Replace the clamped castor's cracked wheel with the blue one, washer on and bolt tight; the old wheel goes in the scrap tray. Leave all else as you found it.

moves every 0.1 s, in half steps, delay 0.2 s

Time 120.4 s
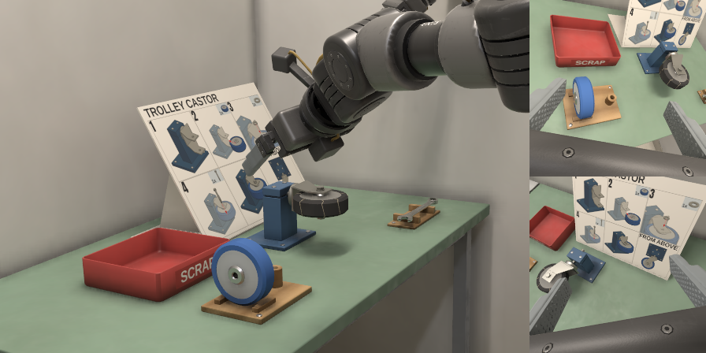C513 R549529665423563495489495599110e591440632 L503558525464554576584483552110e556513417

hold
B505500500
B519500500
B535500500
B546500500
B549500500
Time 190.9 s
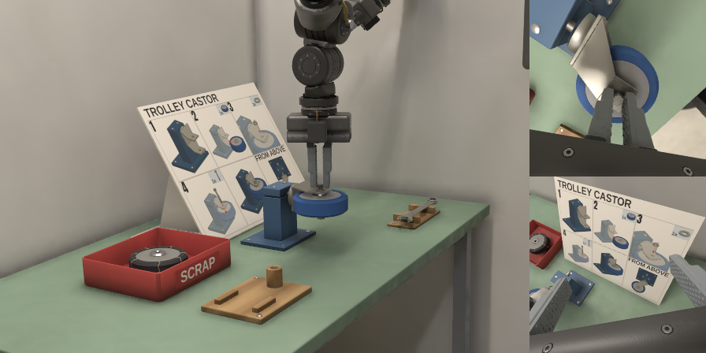C513 R527529676423563495489495599110e570439643 L521589603500600500596500473012e514480556

L502502499499622498500e500502500
L502502499499614498500e500502500
L502502499500600500500
L502502499500564500500
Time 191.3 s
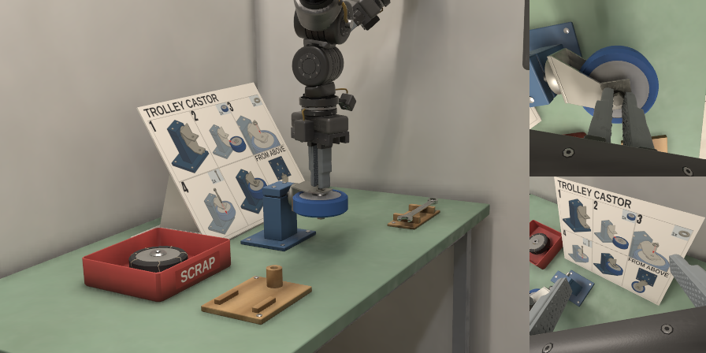C513 R527529676423563495489495599110e570439643 L521589603500600500548500412012e514480556

L502502499500530500500
hold
hold
hold
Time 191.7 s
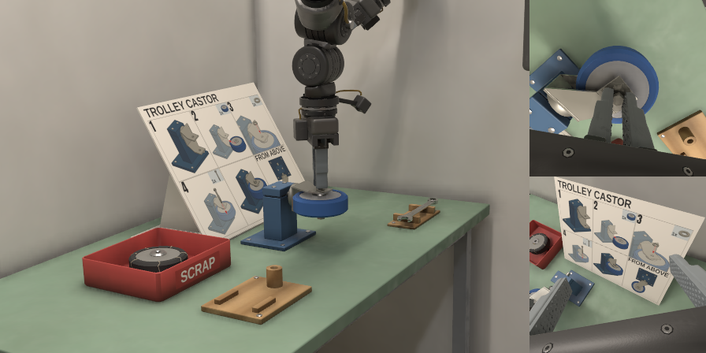C513 R527529676423563495489495599110e570439642 L521589603500600500511500401012e514479556

L502502499500498500510
L502502499500498500509
hold
hold
L500498500500476500500
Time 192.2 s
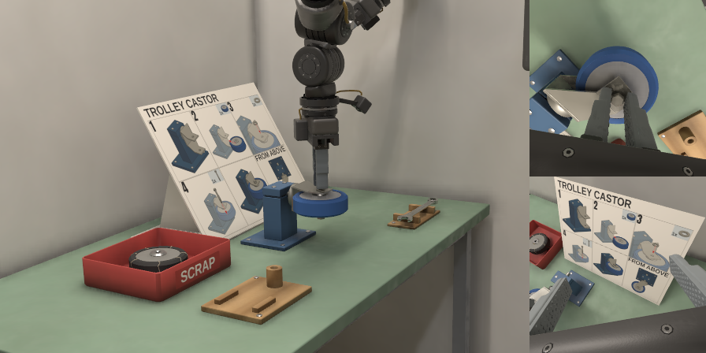C513 R527529676423563495489495599110e570439642 L521589603500600500511500401021e514479556

L500498500500436500500
L497500499500400500500
L497500499500384500500
L500500500500378500500
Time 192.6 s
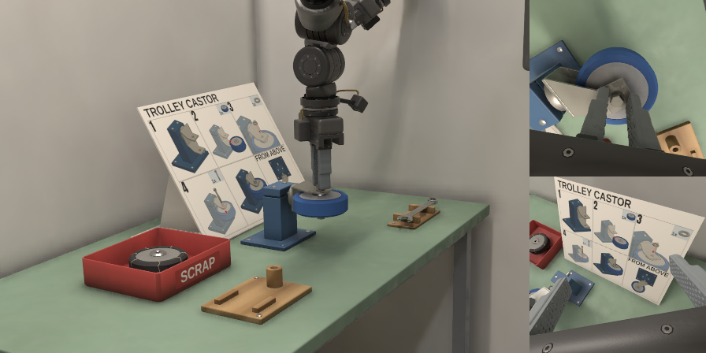C513 R527529676423563495489495599110e570439642 L522589603500600500528500404021e514480556

L500500500500376500500
L500500500500376500500
L502500499500376500500
L500500500500376500500
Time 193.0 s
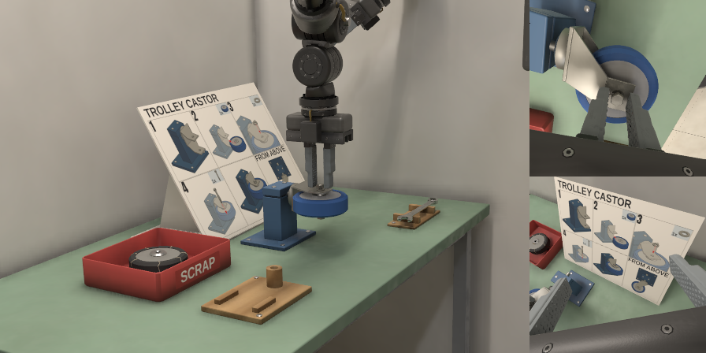C513 R527529676423563495489495599110e570439642 L521589603500600500592500460021e511487553

L499500498498376501500
L500500500498376501500
L500500500499376503500e501516497
L500500500501376502500e500506500
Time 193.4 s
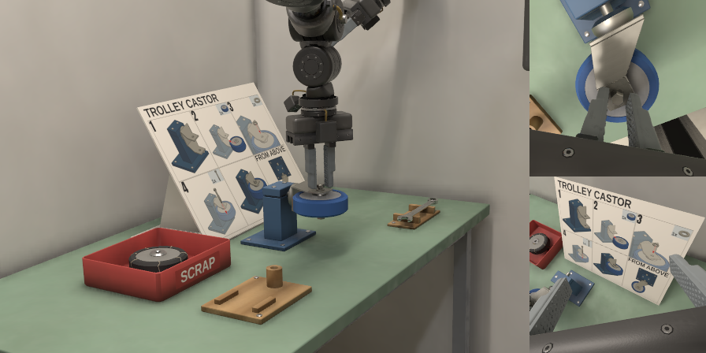C513 R527529676423563495489495599110e570439642 L521589603500600499592500540021e510493550

L500500500501376502500e500494500
L502500499500376500500
L502500499500376500500e501498502
L499500498500376500500e499502498
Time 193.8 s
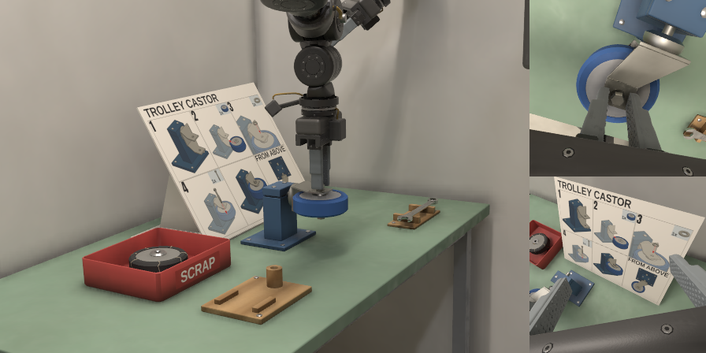C513 R527529676423563495489495599110e570439643 L521589603500600500534500594021e510495549

L500500500500378500500e500492500
L500500500500376500500e500502500
L500500500500376500500e500496500
L500500500500376500500e500498500
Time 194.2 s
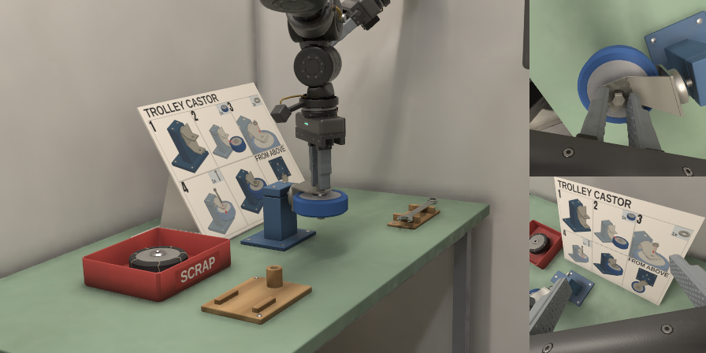C513 R527529676423563495489495599110e570439643 L521589603500600500455500589021e510496549

L499500498500376500500e499498498
L500498500500378500500e499502498
L500500500500378500500e499502498
L500500500500378500500e500502500
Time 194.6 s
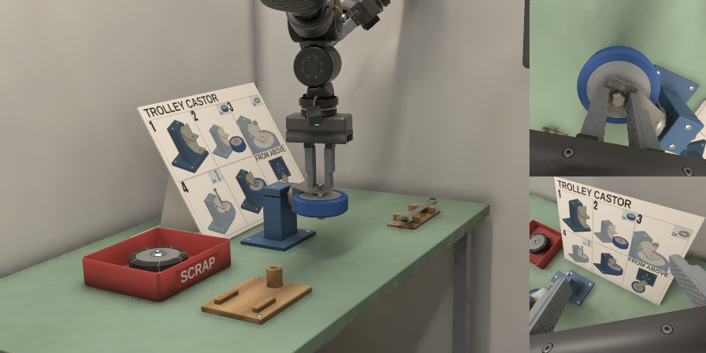C513 R527529676423563495489495599110e570439643 L521589603500600500404500528021e510495549

L499500498498382501500e501498504
L502500499500406500500
L502500499500448500500
hold
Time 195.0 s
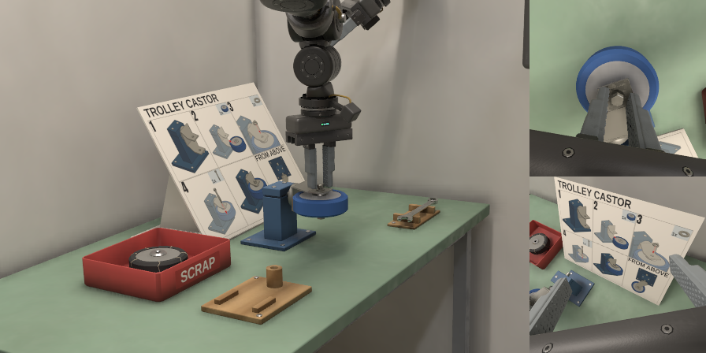C513 R527529676423563495489495599110e570439643 L521589603500600499412500452021e510495549

hold
L500500500500500500479
hold
hold
hold
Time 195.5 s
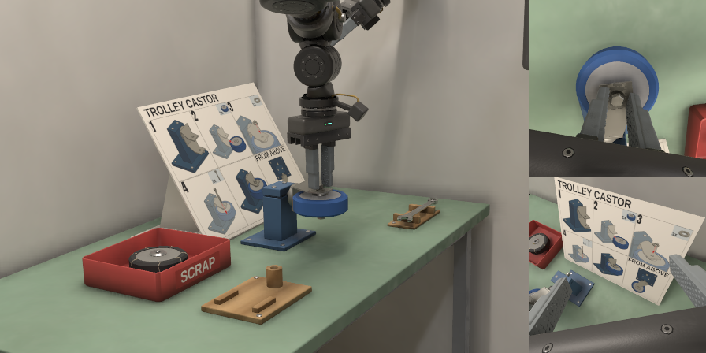C513 R527529676423563495489495599110e570439643 L521589603500600500420500440021e510496549

hold
hold
L500500500500524500500
L500500500500564500500
L500500500500598500500
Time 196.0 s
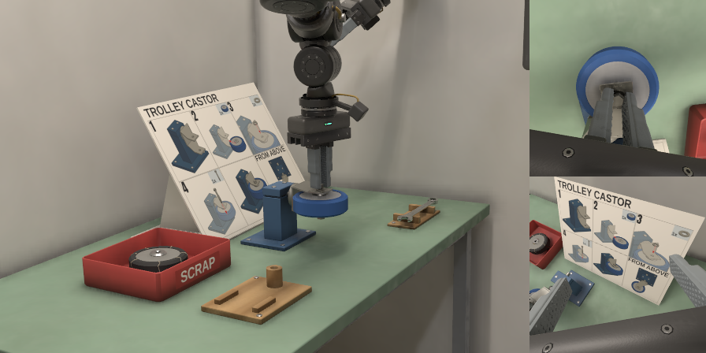C513 R527529676423563495489495599110e570439643 L521589603500600500420500440012e510496549

L500500500500616500500e504464511
L500500500500622500500
L500500500500624500500
L502500499500624500500
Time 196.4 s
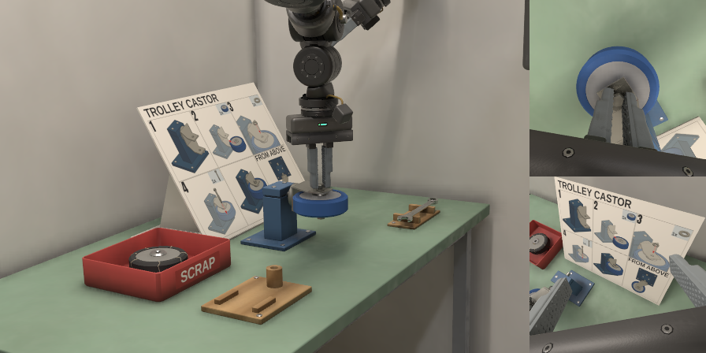C513 R527529676423563495489495599110e570439643 L521589603500600500401500489012e510493550

L502500499500624500500e510468513
L502500499500624500500
L502500499500622500500
L502500499500622500500
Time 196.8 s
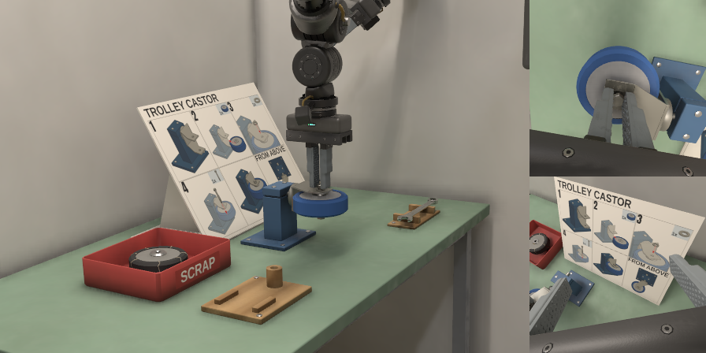C513 R527529676423563495489495599110e570439643 L521589603500600500424500565012e511486553

L502500499499624498500e509480512
L502500499500624500500e504492505
L504500499500624500500e504494505
L504500499500624500500e500502500
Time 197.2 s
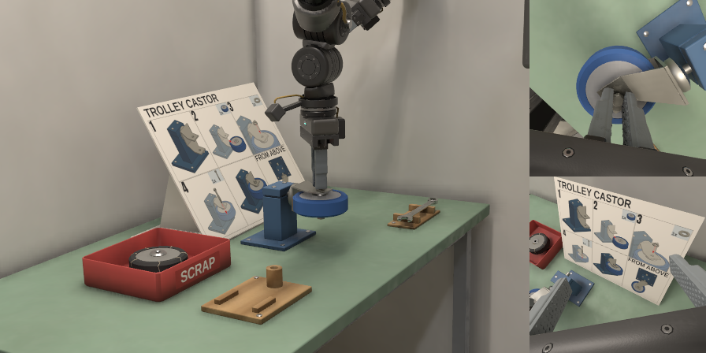C513 R527529676423563495489495599110e570439643 L521589603500600500485500599012e513481555

L503500497500624500500e499506498
L503500497499624498500e499506498
L503500497499624498500e500500500
L501500497500624500500e503500503
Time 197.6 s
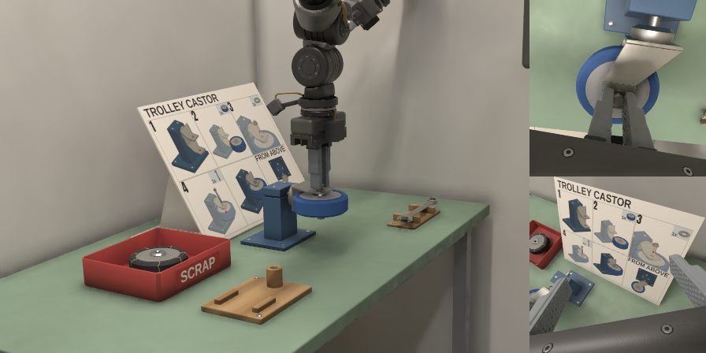C513 R527529676423563495489495599110e570439643 L521589603500600500569500572012e513481555

L501500497500624500500e500502500
L501500497500624500500e500502500
L501500497500622500500e500500500
L501500497500624500500e500498500
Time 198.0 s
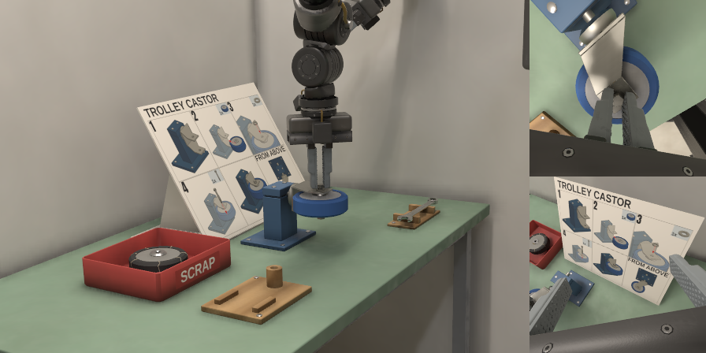C513 R527529676423563495489495599110e570439643 L521589604500600500600500498012e514481556

L501500497500624500500e499504498
L501500497498622501500e500506500
L501500497500618500500e500500500
L499500498500592500500
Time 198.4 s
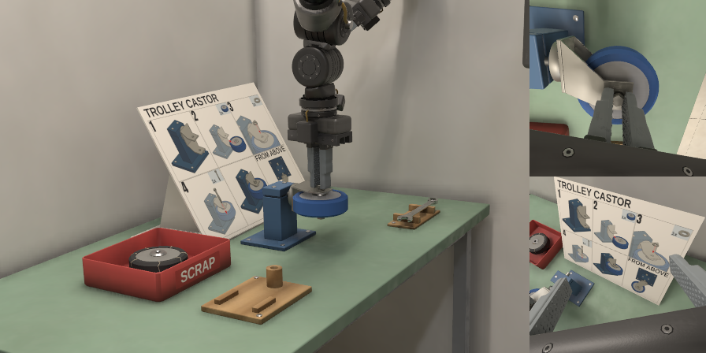C513 R527529676423563495489495599110e570439643 L521589603500600500567500426012e514481556

L499500498500552500500
hold
hold
hold
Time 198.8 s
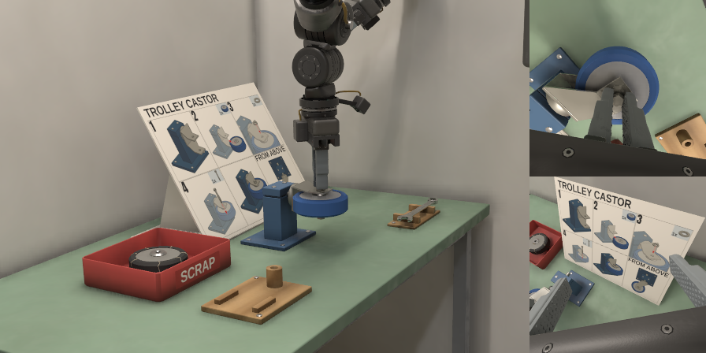C513 R527529676423563495489495599110e570439643 L521589603500600500513500401012e514480556

L499500498498500501510
L499500498498500501509
hold
hold
